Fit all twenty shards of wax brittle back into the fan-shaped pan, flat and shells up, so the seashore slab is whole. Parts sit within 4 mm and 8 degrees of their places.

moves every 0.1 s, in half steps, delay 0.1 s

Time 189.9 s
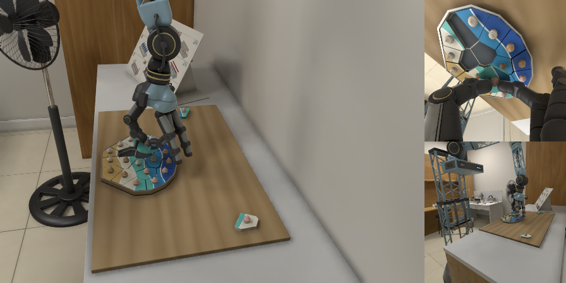C533 R464634454486598486591507460008t500482658i530612667m500514660r470611668e436458468

R478504531516498478500e553474440
R487516519512500487500
R494528509507500493500
R497536505
R498536502
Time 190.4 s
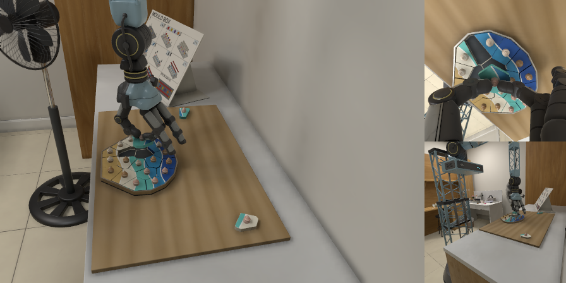C533 R459637462504600498592496461008t500482658i530612667m500514660r470611668e445453458

R500524500
hold
hold
hold
R500502500
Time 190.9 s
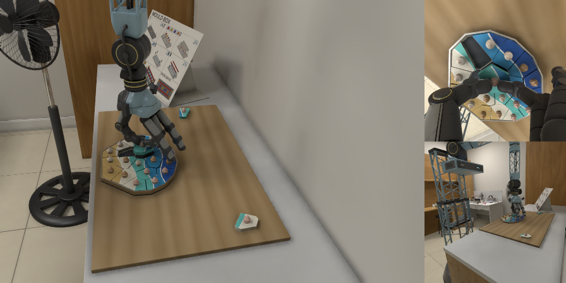C533 R459642462504600498592496461008t500482658i530612667m500514660r470611668e448458458

R500506498500498500500
R500510498500496500500
R500512500
R500512500
R500512498
